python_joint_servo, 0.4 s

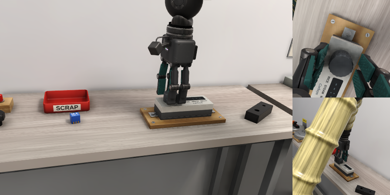R joints 155 4 32 107 -20 -54 137, 645 15 926, 0 1 -100, 99 -12 0, 54. Torso joints 403. Camera 126 376 1183, 80 -44 -40, -45 -89 7
arm.servo_j([2.699, 0.078, 0.556, 1.869, -0.349, -0.945, 2.383])
arm.gripper.move(0.054)
torso.move(0.403)

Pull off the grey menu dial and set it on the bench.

arm.servo_j([2.697, 0.077, 0.554, 1.872, -0.349, -0.940, 2.383])
arm.gripper.move(0.014)
